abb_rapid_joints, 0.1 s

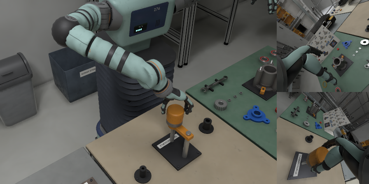R joints 111 70 -106 96 -61 46 133, 546 -171 179, -1 -1 -100, 43 90 -1, 67, tips 12 -1 104, 18 77 105, 4 80 105. L joints -8 95 58 121 132 -110 70, 372 389 351, 0 0 -100, -100 0 0, 81, tips 13 10 103, 18 -89 104, 3 -90 105. Torso joints 211. Base. Camera 1123 -684 925, -64 40 -66, 53 85 1
T_ROB_R: MoveAbsJ [111.0,70.0,-105.9,96.2,-61.1,45.6,132.5], vmax, fine, tool0;
T_ROB_R: g_MoveTo 66.6;
T_ROB_R: Set_thumb [12.4,-0.7,104.2];
T_ROB_R: Set_index [18.3,77.0,105.4];
T_ROB_R: Set_middle [4.1,80.0,105.3];
T_ROB_L: MoveAbsJ [-8.4,95.4,58.5,121.3,131.9,-110.2,69.9], vmax, fine, tool0;
T_ROB_L: g_MoveTo 80.6;
T_ROB_L: Set_thumb [12.7,10.3,103.3];
T_ROB_L: Set_index [17.8,-89.0,104.3];
T_ROB_L: Set_middle [3.5,-89.5,105.2];
Set_torso [210.7];
Set_base [0.0,0.0,0.0];

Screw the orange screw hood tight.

T_ROB_R: MoveAbsJ [111.3,70.0,-105.5,95.9,-60.8,46.9,131.3], vmax, fine, tool0;
T_ROB_R: g_MoveTo 71.3;
T_ROB_R: Set_thumb [12.3,-4.0,104.2];
T_ROB_R: Set_index [17.8,82.5,105.4];
T_ROB_R: Set_middle [3.5,82.9,105.3];
Set_base [-0.2,0.0,0.0];
